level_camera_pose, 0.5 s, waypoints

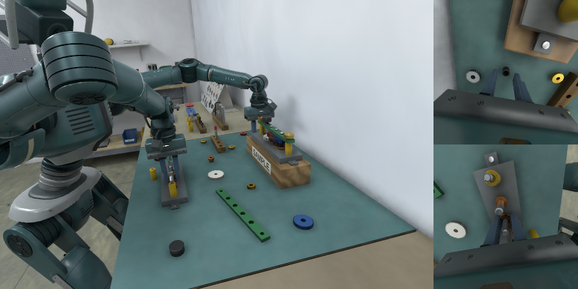R -166 344 632, 0 100 0, -98 0 -22, 23. L 148 346 925, 0 100 0, -98 0 -22, 33. Base. Camera 384, -3 37 93, 100 8 0
R458586408500600500402500478023 L537586481500600500402500478033 B500500500

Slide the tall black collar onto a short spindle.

R458586408500600500402500478027 L537591481500600500402500478033
